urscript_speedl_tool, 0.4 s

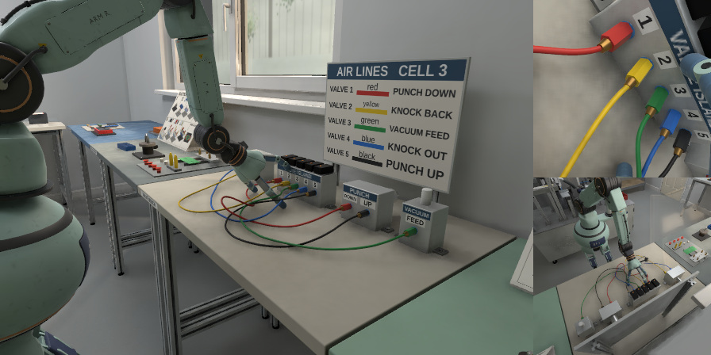R 25 303 989, 65 62 44, 74 -37 -56, 140, tips 0 -83 146, 53 30 151, -77 47 143. Base. Camera 349, 0 28 96, 100 0 0

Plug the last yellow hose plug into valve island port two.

speedl(in_tool([-0.001, 0.000, -0.024, 0.00, 0.00, 0.00]), a=5)
rq_move(0)
set_thumb([0.000, 0.007, 0.004])
set_index([0.000, 0.000, 0.000])
set_middle([0.013, -0.015, 0.005])
set_base([0.001, 0.000, 0.000])
